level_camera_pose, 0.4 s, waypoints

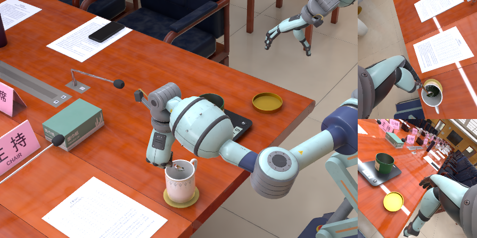R 309 1076 1661, 1 100 0, -92 1 40, 96, tips 15 -21 117, 21 115 119, 4 116 120, -13 115 117. L -87 1077 1160, 20 85 48, 36 -52 77, 0, tips 16 -40 123, 17 -52 125, 7 -45 63, -10 -44 56. Camera 2041, -3 63 78, 100 5 0
R577769665501600500408501540096t500500500i500500500m500500500r500500500 L478769540520585548536448577000t500500500i500500500m500500500r500500500

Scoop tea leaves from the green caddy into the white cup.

Rt500499500r500499501 L482766546503597526550476583000t503483493i504519491
